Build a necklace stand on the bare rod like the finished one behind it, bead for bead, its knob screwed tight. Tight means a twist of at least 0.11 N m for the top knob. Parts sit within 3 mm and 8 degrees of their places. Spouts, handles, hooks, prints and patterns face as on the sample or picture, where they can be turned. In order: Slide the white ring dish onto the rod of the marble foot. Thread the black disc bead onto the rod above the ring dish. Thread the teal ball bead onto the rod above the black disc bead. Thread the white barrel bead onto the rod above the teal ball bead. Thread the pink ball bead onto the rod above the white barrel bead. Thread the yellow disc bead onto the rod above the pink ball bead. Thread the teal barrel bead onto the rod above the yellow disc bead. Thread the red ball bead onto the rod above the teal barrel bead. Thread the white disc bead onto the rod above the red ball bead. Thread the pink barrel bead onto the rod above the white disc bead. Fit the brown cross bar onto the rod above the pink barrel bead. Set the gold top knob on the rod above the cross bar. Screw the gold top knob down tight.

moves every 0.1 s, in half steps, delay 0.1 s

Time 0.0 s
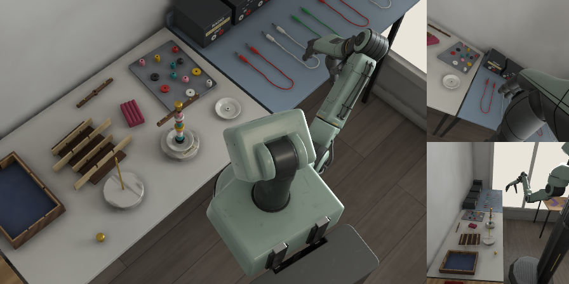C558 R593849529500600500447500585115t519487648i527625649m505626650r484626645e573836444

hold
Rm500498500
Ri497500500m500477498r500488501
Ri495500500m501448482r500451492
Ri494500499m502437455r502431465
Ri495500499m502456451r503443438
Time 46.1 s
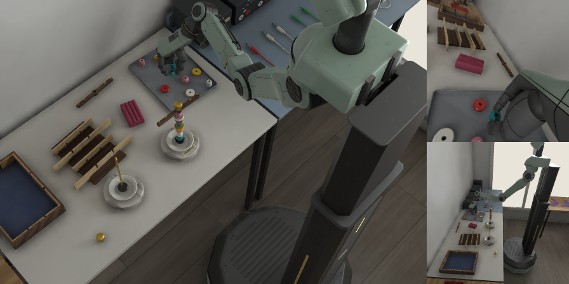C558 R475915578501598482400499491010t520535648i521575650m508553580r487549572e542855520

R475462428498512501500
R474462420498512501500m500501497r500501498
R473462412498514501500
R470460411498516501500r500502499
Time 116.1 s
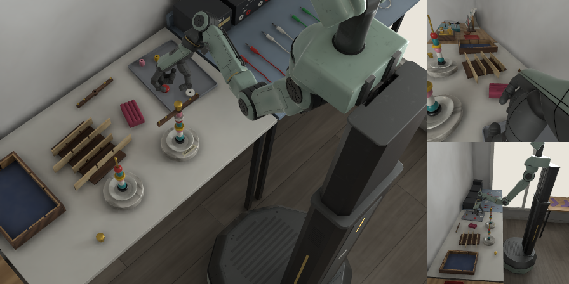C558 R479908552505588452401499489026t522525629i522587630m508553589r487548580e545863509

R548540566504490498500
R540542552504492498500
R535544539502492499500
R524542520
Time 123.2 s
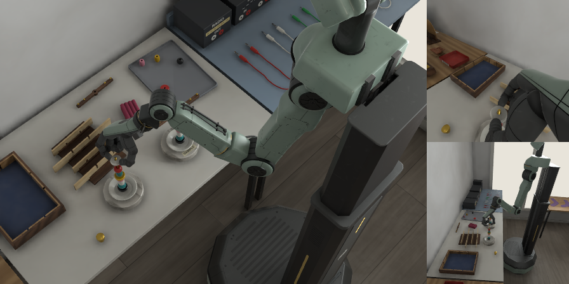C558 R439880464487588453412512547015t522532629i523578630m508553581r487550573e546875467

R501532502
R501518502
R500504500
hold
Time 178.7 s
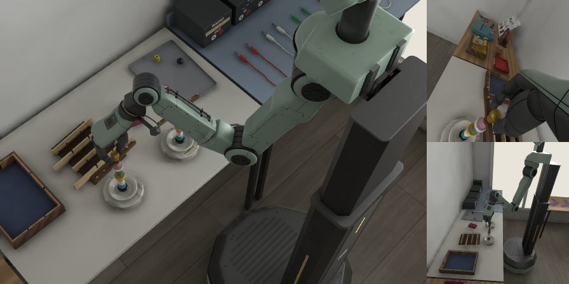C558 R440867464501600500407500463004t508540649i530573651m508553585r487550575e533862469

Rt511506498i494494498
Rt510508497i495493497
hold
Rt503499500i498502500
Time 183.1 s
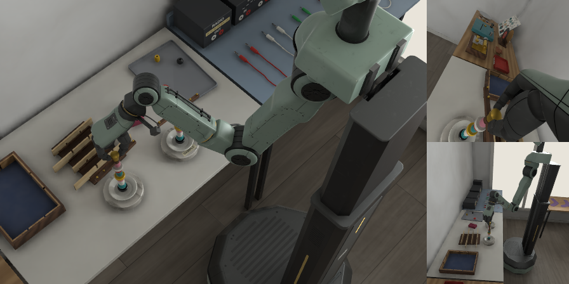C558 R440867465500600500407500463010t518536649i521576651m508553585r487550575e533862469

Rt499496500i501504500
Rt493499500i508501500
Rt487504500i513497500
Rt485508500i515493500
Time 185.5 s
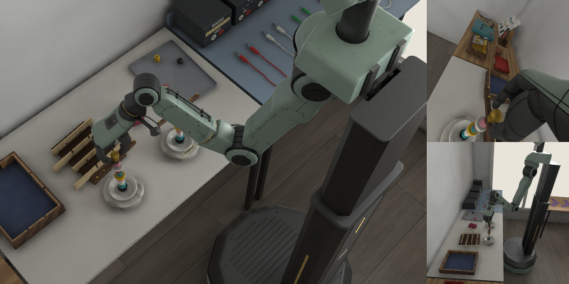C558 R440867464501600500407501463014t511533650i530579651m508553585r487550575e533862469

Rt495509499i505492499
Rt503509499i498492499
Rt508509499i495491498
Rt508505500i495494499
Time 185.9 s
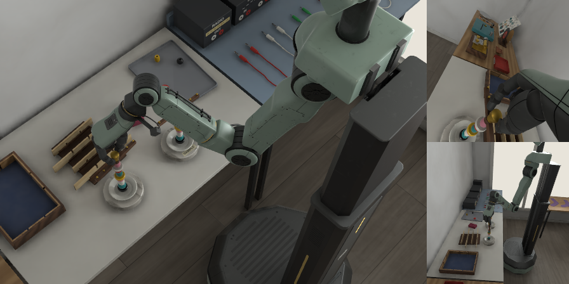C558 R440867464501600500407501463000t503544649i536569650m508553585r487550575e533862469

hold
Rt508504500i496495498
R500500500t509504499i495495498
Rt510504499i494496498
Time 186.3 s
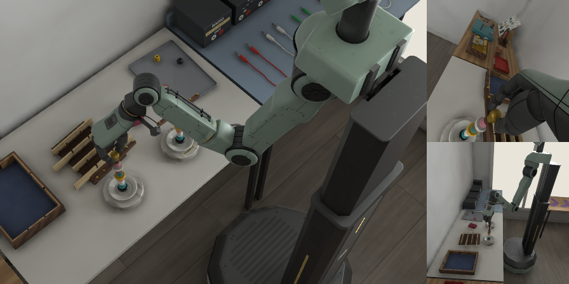C558 R440867464501600500407500463001t506542649i533570651m508553585r487550575e533862469

Rt511505498i493495497
Rt512506498i494495497
Rt511507498i494494498
Rt510508498
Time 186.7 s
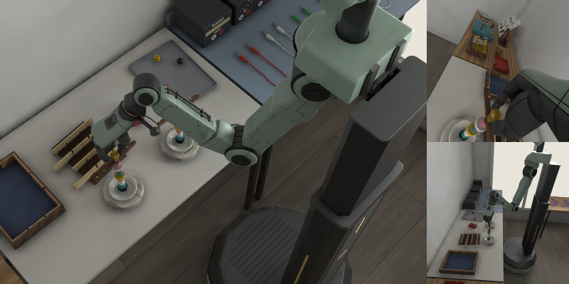C558 R440868465501600500407500463008t513537649i525575650m508553585r487550575e533862469

Rt505500500i497501500
Rt503497500i499503500
Rt501496500i499504500
Rt498497499i502503499
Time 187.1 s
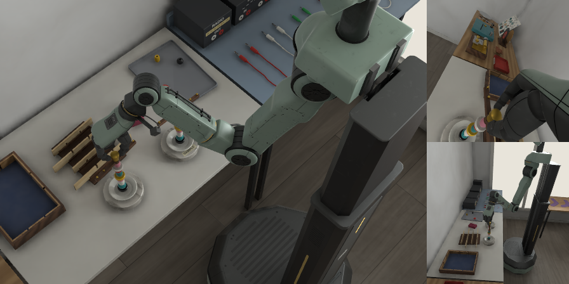C558 R440867464501600500407500463013t519534649i521578651m508553585r487550575e533862469

Rt491500500i508500500
Rt486505500i514496500
Rt485508500i514492500
Rt491509499i508492499
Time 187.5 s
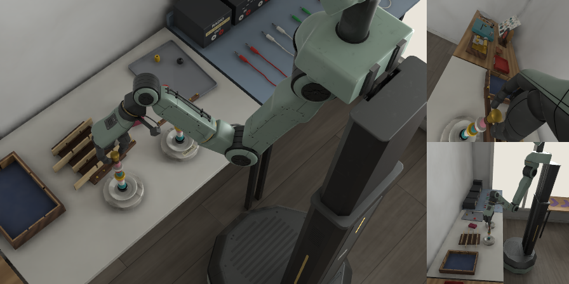C558 R440867464501600500407501463012t507535649i533577651m508553585r487550575e533862469

Rt500509499i501492499
Rt506509500i496491499
Rt508509499i495491498
Rt508505500i496495499
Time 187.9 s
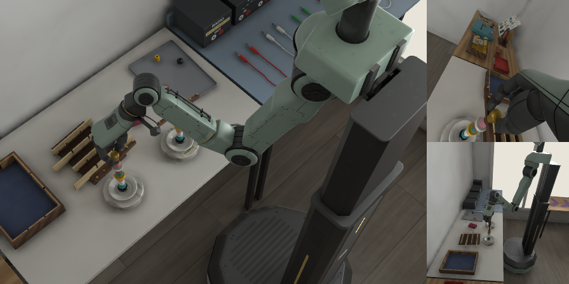C558 R440867464501600500407500463000t504544649i536568650m508553585r487550575e533862469

Ri496495498
Rt509503500i495496498
Rt510504499i494496498
Rt511504499i493496498
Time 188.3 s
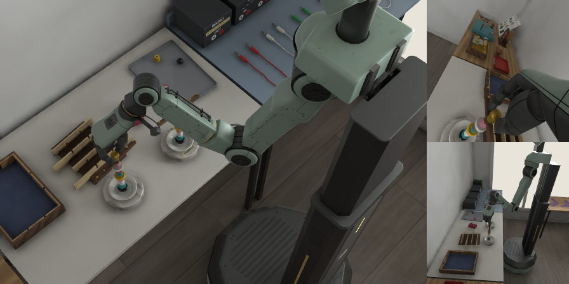C558 R440867464501600500407500463002t506541649i533571651m508553585r487550575e533862469

Rt512505498i493495497
Rt512507498i494494498
Rt510508498i495493498
Rt508509498
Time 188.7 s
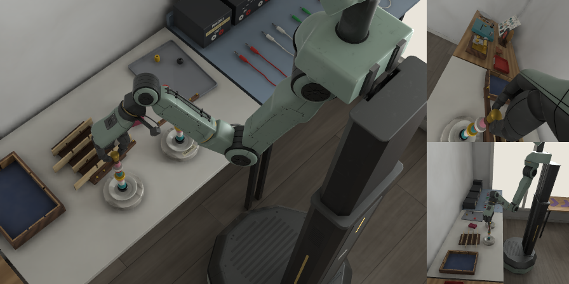C558 R440867465501600500407500463009t515537649i524575651m508553585r487550575e533862469

Rt503498499i498502499
Rt501495499i499505499
Rt500496500i501504500
Rt494498500i506502500
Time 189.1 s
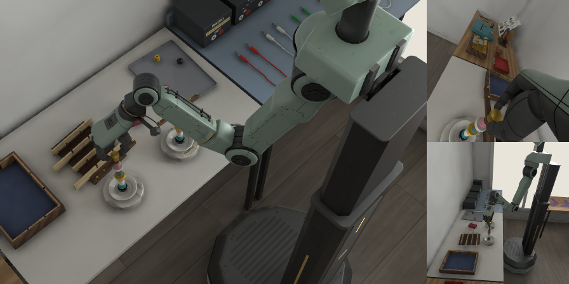C558 R440867464501600500407500463014t519533649i521579650m508553585r487550575e533862469

Rt488503500i512497500
Rt484508500i514493500
Rt488509500i510492500
Rt496509500i503492500
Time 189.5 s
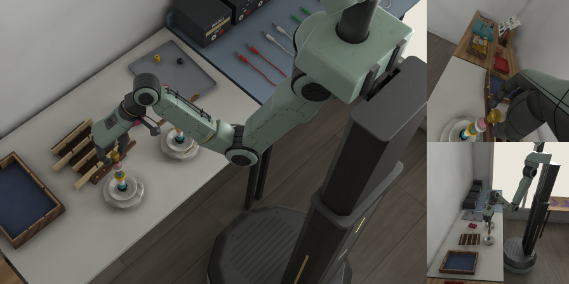C558 R440867464501600500407501463009t504537649i535575651m508553585r487550575e533862469

Rt504509499i497491499
Rt508510499i495491498
Rt509505500
Ri496495498
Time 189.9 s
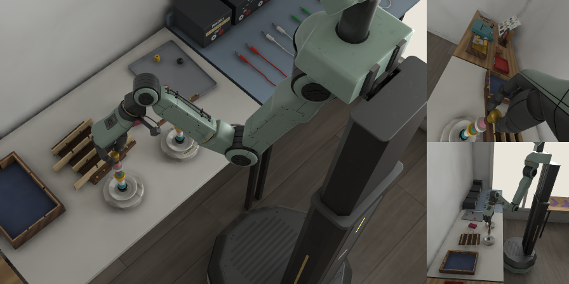C558 R440867464501600500407500463000t504545649i535568650m508553585r487550575e533862469

Rt508503499i496496498
Rt509503499i495496498
Rt510503499i494496498
Rt511504498i493495497
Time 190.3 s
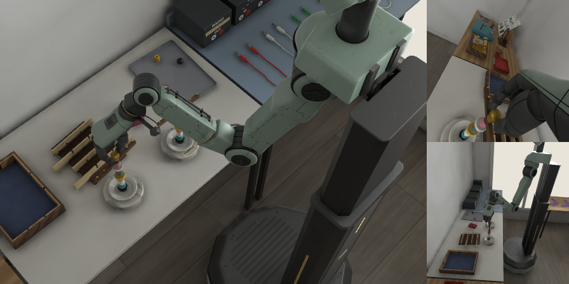C558 R440867465501600500407500463003t507541649i532572651m508553585r487550575e533862469

Rt512506498i494494498
Rt511507498i494493498
Rt510508498
Rt505499500i497501500
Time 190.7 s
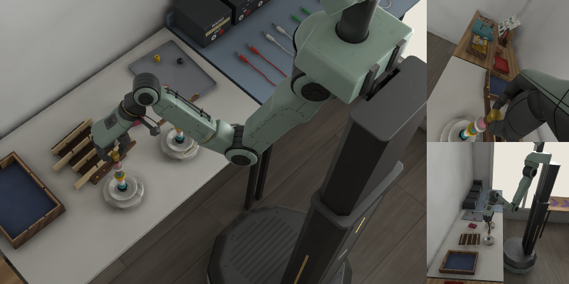C558 R440867465500600500407500463010t517536649i522576651m508553585r487550575e533862469

Rt502497500i499504500
Rt501496500i500505500
Rt497498499i504503499
Rt490501500i510499500
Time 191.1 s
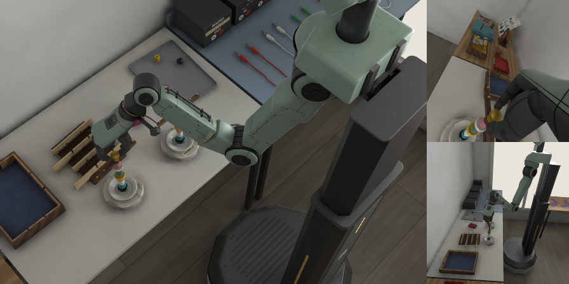C558 R440867464501600500407500463015t519533649i521580651m508553585r487550575e533862469

Rt485506500i514494500
Rt486508500i513492500
Rt493509499i507492499
R501500502t501509500i499492499
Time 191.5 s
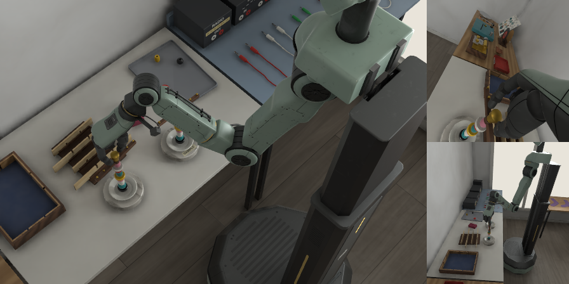C558 R440867464501600500407501463006t502538649i538574651m508553585r487550575e533862469

Rt507509499i495491498
Rt507508499i494491498
Rt508504500i496494499
Rt508504500i495495498
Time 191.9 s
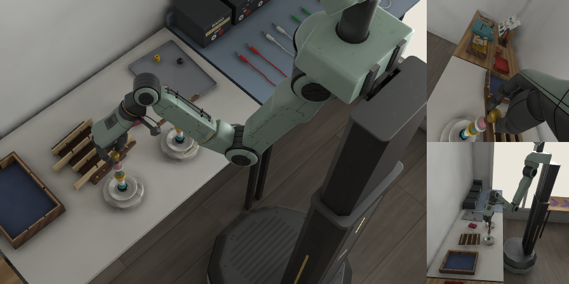C558 R440867465501600500407500463000t504544649i535569651m508553585r487550575e533862469

Rt509503500i495496498
Rt510504499i494496498
Rt511504498i493495497
Rt511505498i493494497
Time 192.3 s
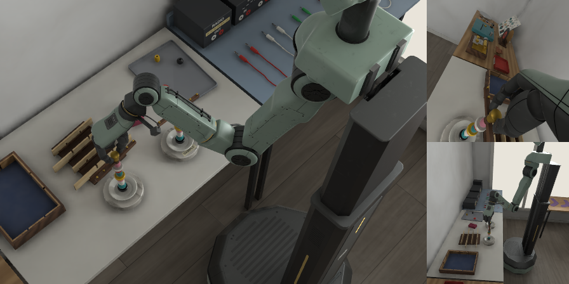C558 R440867465501600500407500463005t509540649i530573651m508553585r487550575e533862469

Rt510507497i494493497
Rt509508498i496492498
hold
Rt502498500i498502500
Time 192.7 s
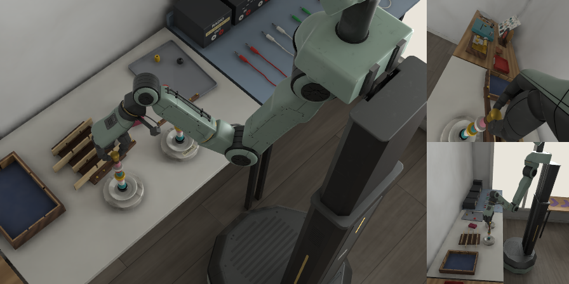C558 R440868465501600500407500463009t518536649i522576651m508553585r487550575e533862469

R501500497t501495500i500505500
Rt499496500i502504500
Rt492499500i507501500
Rt486504500i513496500
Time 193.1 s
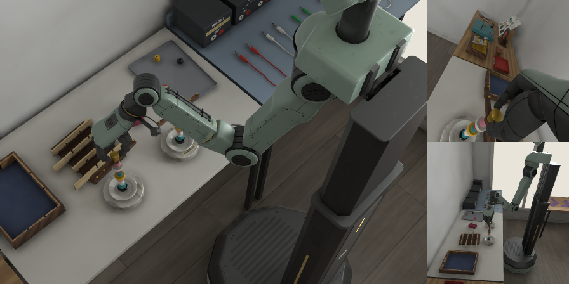C558 R440868464501600500407500463016t518532649i522580651m508553585r487550575e533862469

Rt484508500i514492500
Rt490509499i509492499
Rt499509499i502492499
Rt506509499i497491498
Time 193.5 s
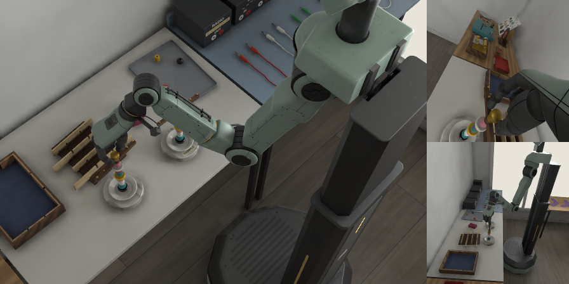C558 R440868464501600500407501463003t501541649i538572650m508553585r487550575e533862469

Rt508509499i495491498
Rt508505500i496495499
Rt508504500i496495499
Rt509504499i495496498
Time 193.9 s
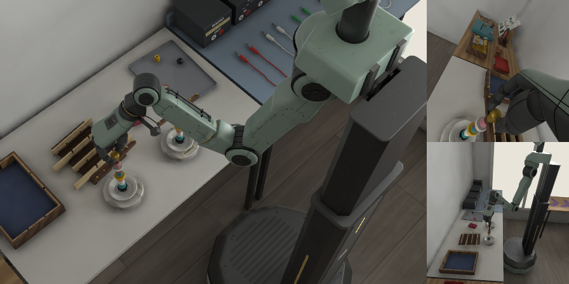C558 R440868464501600500407500463000t505543649i535569650m508553585r487550575e533862469

Rt509504499i494496498
R500500500t510504499i493496498
Rt511505498i493495497
Rt512506498i494494498
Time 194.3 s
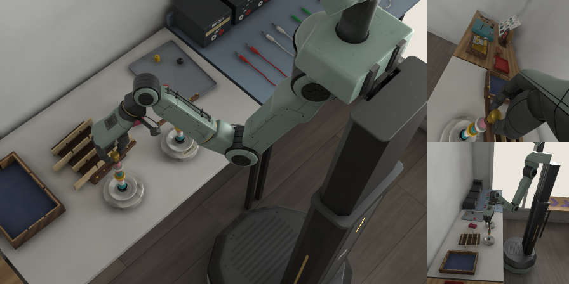C558 R440868464501600500407500463006t509538649i529573651m508553585r487550575e533862469

Rt511508498i495493498
R501498502t509509498
Rt503499500i497501500
Rt501496499i499504499
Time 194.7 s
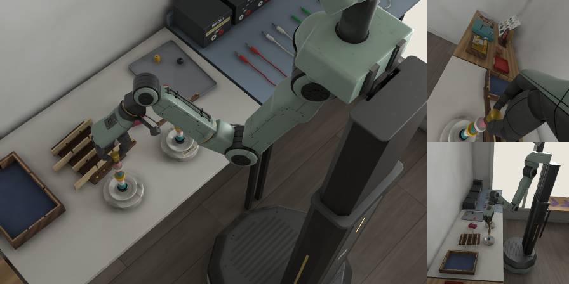C558 R440868465500600500407500463010t519536649i521576651m508553585r487550575e533862469

R502500499t499496499i500505499
Rt495498500i505503500
R500500500t488502500i511499500
Rt485507500i515493500
